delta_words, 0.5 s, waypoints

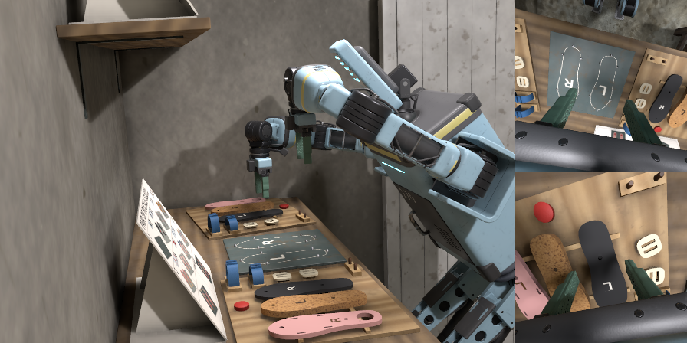R -14 461 1975, 0 100 0, 28 0 -96, 70. L 109 282 1596, 0 100 0, 15 0 -99, 70. Base. Camera 559, -1 19 98, 100 6 0

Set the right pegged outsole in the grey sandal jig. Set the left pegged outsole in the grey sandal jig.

R left 1 down 18 away 1 ccw 4 L right 6 down 104 near 161 cw 2 B500500500
